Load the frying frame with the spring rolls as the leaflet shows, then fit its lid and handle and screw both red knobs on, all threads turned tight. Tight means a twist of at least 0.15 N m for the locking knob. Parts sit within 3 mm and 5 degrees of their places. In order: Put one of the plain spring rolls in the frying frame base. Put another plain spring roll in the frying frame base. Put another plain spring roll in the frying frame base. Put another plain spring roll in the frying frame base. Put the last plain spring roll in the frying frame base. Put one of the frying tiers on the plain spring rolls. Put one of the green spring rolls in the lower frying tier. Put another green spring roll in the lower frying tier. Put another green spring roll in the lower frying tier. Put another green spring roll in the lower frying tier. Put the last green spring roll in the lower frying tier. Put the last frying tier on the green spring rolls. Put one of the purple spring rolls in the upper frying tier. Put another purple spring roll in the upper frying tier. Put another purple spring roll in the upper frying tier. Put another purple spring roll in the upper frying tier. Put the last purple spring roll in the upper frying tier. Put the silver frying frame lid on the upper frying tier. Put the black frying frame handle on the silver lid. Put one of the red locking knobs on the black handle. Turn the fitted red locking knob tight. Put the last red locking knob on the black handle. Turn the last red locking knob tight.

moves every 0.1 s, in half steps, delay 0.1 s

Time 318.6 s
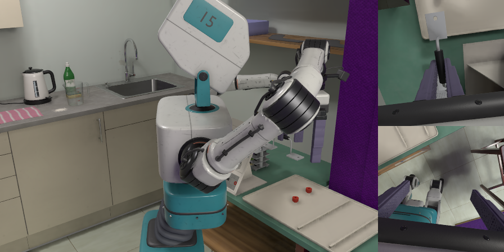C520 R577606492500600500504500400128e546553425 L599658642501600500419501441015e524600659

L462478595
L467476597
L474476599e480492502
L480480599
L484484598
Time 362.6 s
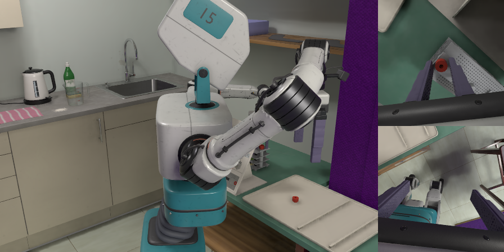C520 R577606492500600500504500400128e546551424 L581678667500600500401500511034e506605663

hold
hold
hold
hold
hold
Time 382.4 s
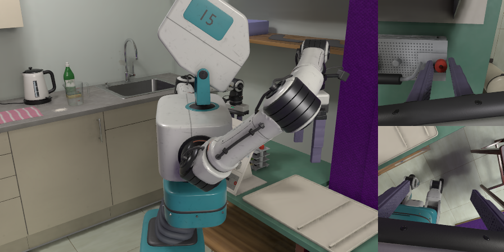C520 R577606492500600500504500400128e546552425 L555678705500600500429500570032e493601663

L500500500500500500500
hold
hold
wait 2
L500502500500454500500
L500502500500408500500
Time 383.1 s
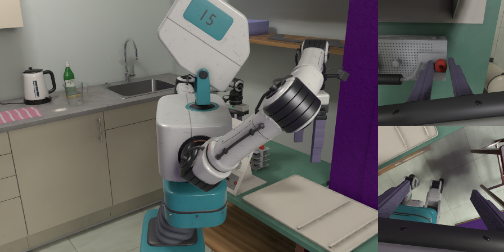C520 R577606492500600500504500400128e546552425 L555678705500600500430500571031e493601663

L500500500500394500500
L500498500500394500500
L500500500500394500500
L500500500500392500500
L500500500500392500500
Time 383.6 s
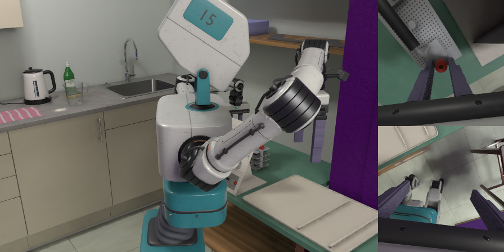C520 R577606492500600500504500400128e546552425 L555678705500600500401500484031e493601663

L500500500500394500500e496504501
L500500500499394498500
L502500499499392498500
L500500500500392500500
L500500500500394500500
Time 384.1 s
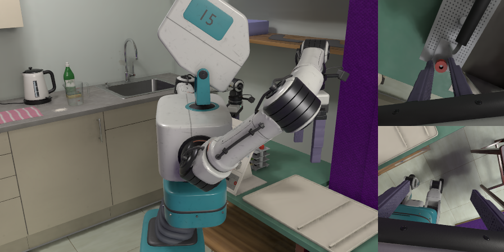C520 R577606492500600500504500400128e546552425 L555678705500600500473500404031e493601663

L500500500500394500500
L500500500500392500500
L500500500500392500500
L500500500500394500500
L500500500500394500500e496504501
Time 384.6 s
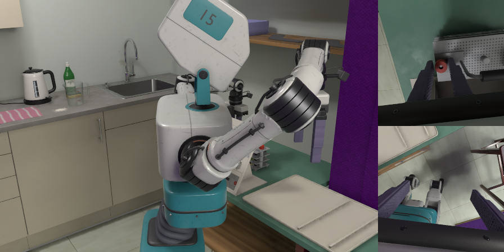C520 R577606492500600500504500400128e546552425 L555678705500600500561500421031e493600663

L500500500500392500500
L502500499500392500500
L500500500500394500500
L500500500500394500500
L500500500500392500500
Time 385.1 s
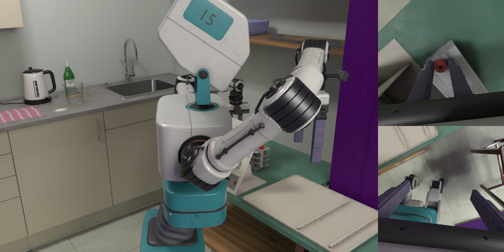C520 R577606492500600500504500400128e546552425 L555678705500600500598500521031e493601663

L500500500500392500500
L500500500500394500500
L500500500500394500500
L498500501500392500500e499506503
L498500501500392500500
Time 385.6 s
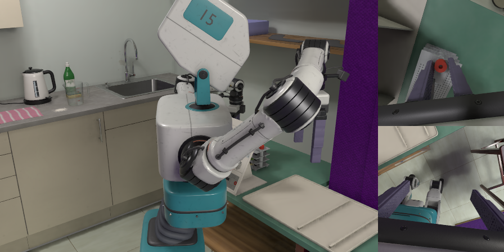C520 R577606492500600500504500400128e546552425 L555678705500600501532500595031e493600663

L502500499499400498500
L499500498498438501500
hold
L500500500500498500500
L500500500500500500487
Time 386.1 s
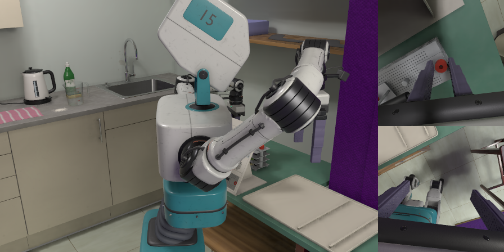C520 R577606492500600500504500400128e546552425 L555678705500600500474500597031e493601663

L500500500
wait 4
L500500500500500500492
hold
hold
L500500500500546500500
L500500500500592500500
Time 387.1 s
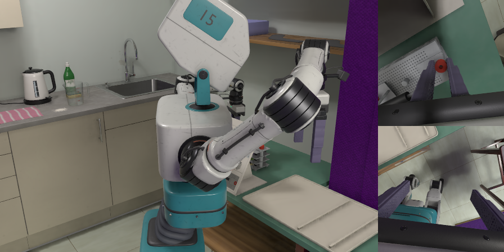C520 R577606492500600500504500400128e546552425 L555678705500600500474500597024e493601663

L500500500500606500500
L500500500500608500500
L500500500500608500500
L500500500500606500500
L500500500500606500500
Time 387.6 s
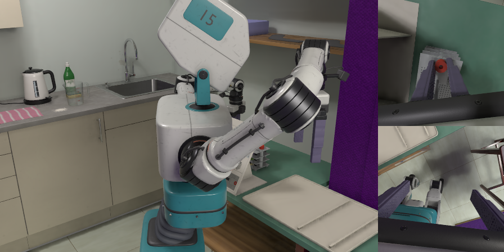C520 R577606492500600500504500400128e546552425 L555678705500600500565500576024e493600663

L500500500500608500500
L500500500500608500500
L500500500500608500500e498506501
L500500500500608500500
L500500500500606500500
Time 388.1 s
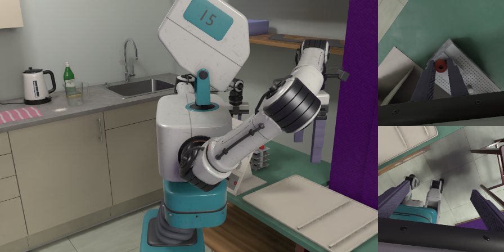C520 R577606492500600500504500400128e546553425 L555678705500600500600500494024e493601663

L500500500500606500500
L500500500500608500500
L500500500500608500500
L500500500500606500500
L500500500500606500500
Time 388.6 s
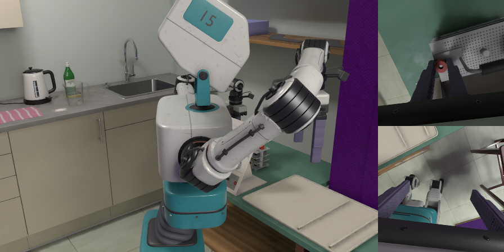C520 R577606492500600500504500400128e546553425 L555678705500600500537500407024e493601663

L500500500500608500500
L500498500500608500500
L500498500500608500500
Re500498500 L500498500500606500500e498506501
L500498500500606500500
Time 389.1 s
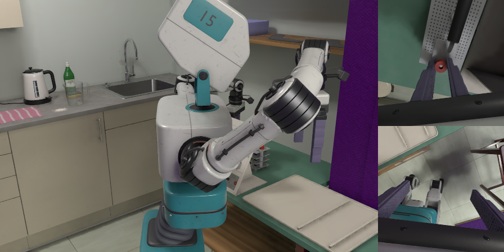C520 R577606492500600500504500400128e546553425 L555678705500600500439500420024e493600663

L500498500500608500500
L500498500500608500500
L500498500500608500500
L500498500500606500500
L500498500500606500500
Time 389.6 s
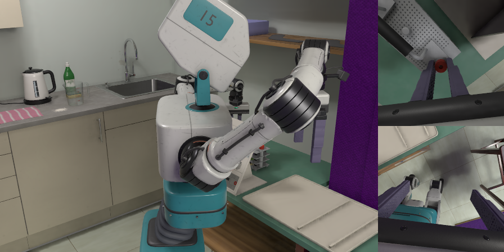C520 R577606492500600500504500400128e546552425 L555678705500600500401500511024e493601663

L500498500500600500500
L500498500500562500500
L500498500500522500500
hold
hold
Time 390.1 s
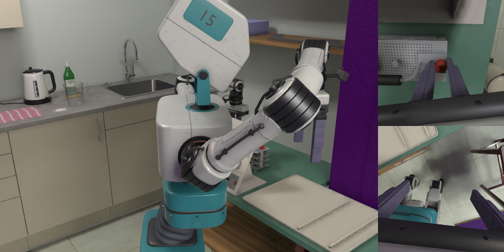C520 R577606492500600500504500400128e546552425 L555678705500600500430500571024e493601663

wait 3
L500496500
hold
hold
L500496500502500499510
L500496500502500499507
hold
hold
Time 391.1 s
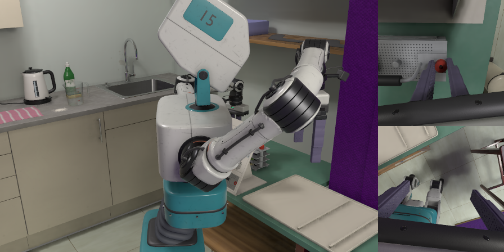C520 R577606492500600500504500400128e546552425 L555678705500600500430500571024e493601663

hold
hold
L500502500498476501500
L500500500498434501500
L500500500500406500500
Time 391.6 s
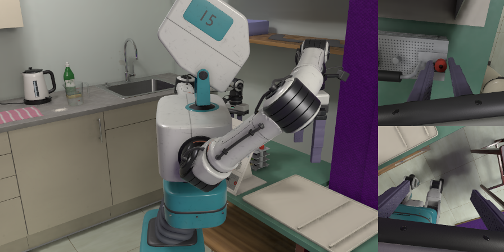C520 R577606492500600500504500400128e546552425 L555678705500600500420500560031e493601663

L500500500500400500500
L500500500500398500500e496504501
L500500500500398500500
L502500499500398500500
L499502498500398500500
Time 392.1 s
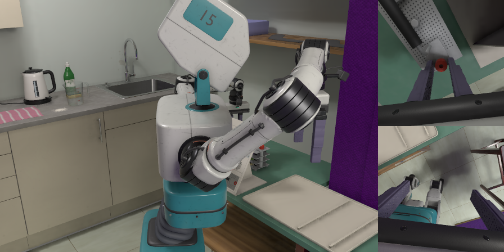C520 R577606492500600500504500400128e546552425 L555678705500600500405500469031e493601663

L499500498500398500500
L500498500500398500500
L501500502499398498500
L500500500499398498500
L498500501500398500500
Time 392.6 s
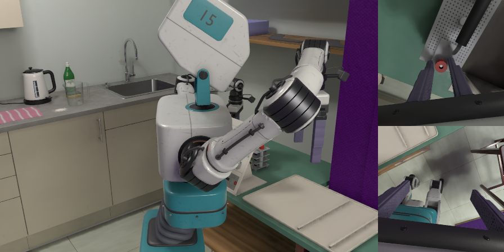C520 R577606492500600500504500400128e546552425 L555678705500600500473500404031e493601663

L500500500500398500500e499506503
L502500499500398500500
L502500499500398500500
L498500501500420500500
L500500500500462500500
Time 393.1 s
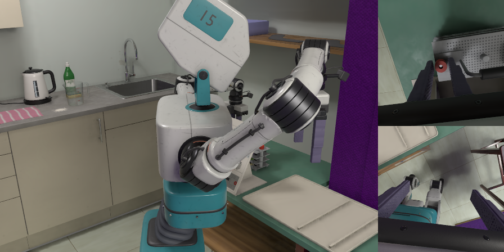C520 R577606492500600500504500400128e546552425 L555678705500600500563500423031e493601663

L500500500
hold
L500500500500502500487
hold
L500500500500500500500
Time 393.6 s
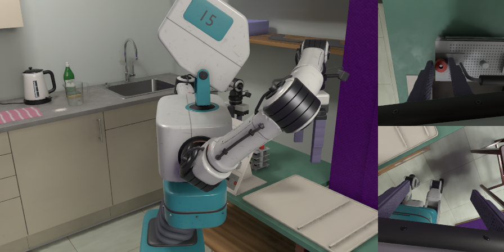C520 R577606492500600500504500400128e546552425 L555678705500600500570500429031e493601663

hold
hold
hold
L500500500500522500492
L500500500500564500500
L500500500500592500500
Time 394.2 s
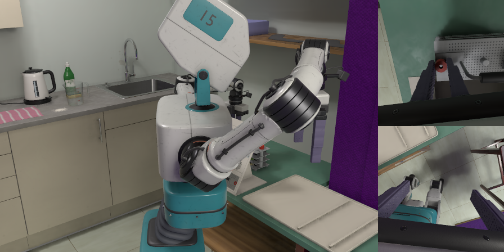C520 R577606492500600500504500400128e546552425 L555678705500600500560500420024e493601663

L500500500500600500500
L500500500500600500500
L500500500500600500500
L500500500502600499500
L500500500502600499500
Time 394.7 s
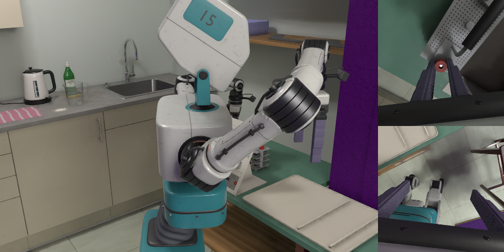C520 R577606492500600500504500400128e546552425 L555678705500600500469500405024e493601663

L500500500500600500500
L500500500500600500500
L500500500500602500500e499506503
L500500500500602500500
L500500500500578500500
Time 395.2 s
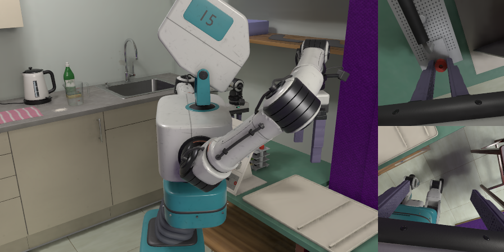C520 R577606492500600500504500400128e546552425 L555678705500600500404500471023e493601663

L501500502502536499504
hold
hold
L501500502500502500500
hold
hold
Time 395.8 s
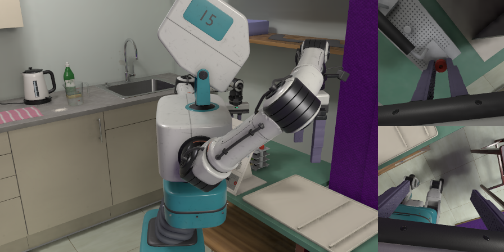C520 R577606492500600500504500400128e546552425 L555678705500600500400500496023e493601663

L500500500502524499500
L500500500502542499500
L500500500500532500500
hold
hold
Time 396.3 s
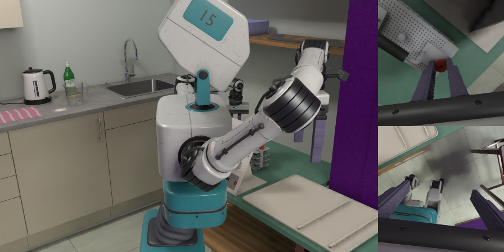C520 R577606492500600500504500400128e546552425 L555678705500600500401500517023e493601663

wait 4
L500502500
hold
hold
L500502500500524500500
L500502500500544500500
L500502500500532500500
hold
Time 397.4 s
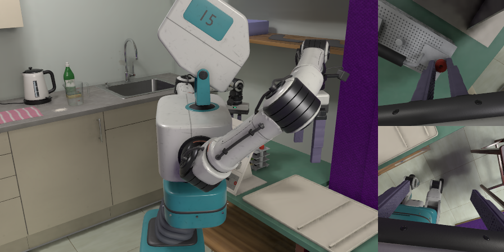C520 R577606492500600500504500400128e546552425 L555678705500600500405500532023e493601663

hold
L501502502500502500511
hold
hold
hold
hold
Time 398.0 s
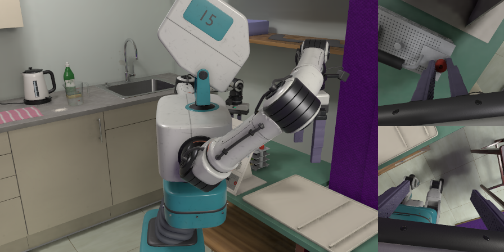C520 R577606492500600500504500400128e546552425 L555678705500600500407500537026e493601663

hold
L499494498
L499476498
L500452500
L500422500
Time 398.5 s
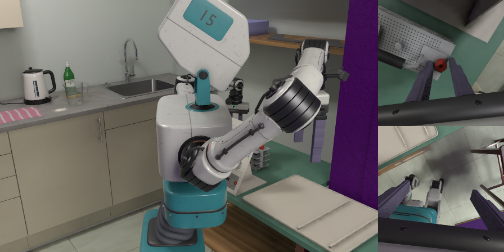C520 R577606492500600500504500400128e546552425 L555676705500600500407500537034e493601663

L502402499
L504396492
L511400482
L526412464
L536428450
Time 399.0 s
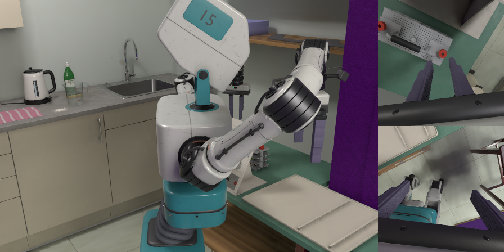C520 R577606492500600500504500400128e546552425 L556650703501600500407501537034e494600663

L531456458
L517482475
L510494484
L508496487
L512494486
